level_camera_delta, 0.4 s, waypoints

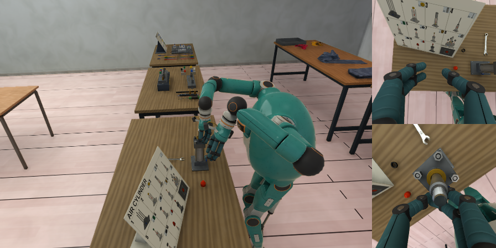R 77 756 1089, -1 100 1, 58 0 81, 0, tips 0 -9 144, 12 12 147, -12 -4 141. L 75 604 778, -42 91 -2, -1 2 100, 30, tips 0 24 146, 12 -23 147, -12 -23 147. Base. Camera 940, -2 51 86, 100 3 0

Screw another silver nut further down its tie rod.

R500499500501516500500t500529481i500472485m500488492 L500500501500500500499t500501500i500500500m500500500 B500500500
